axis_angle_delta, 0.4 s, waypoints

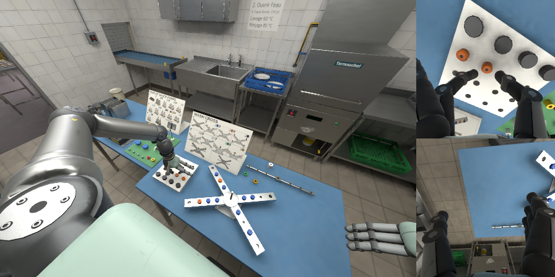R 397 -322 335, 0 0 -100, 0 100 0, 126, tips 0 -75 145, 23 74 147, 0 74 147, -23 74 147. L 434 448 58, 4 -7 -100, -44 90 -8, 27, tips 0 25 144, 23 -102 130, 0 -20 146, -23 -101 131. Base. Head 30 43. Camera 126 42 785, 63 37 -69, 50 -86 0

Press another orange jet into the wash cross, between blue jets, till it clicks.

right position: 0.0 0.0 0.0; thumb: 0.0 0.0 0.0; index: 0.0 0.0 0.0; middle: 0.0 0.0 0.0; ring: 0.0 0.0 0.0
left position: 0.0 0.1 -2.1; rotation: 0.01 -1.00 -0.03 0.1; gripper: 2.0; thumb: 0.0 -0.4 0.1; index: 0.0 -0.1 -0.1; middle: 0.0 0.3 0.1; ring: 0.0 -0.2 -0.2
base: 0.0 0.0 0.0
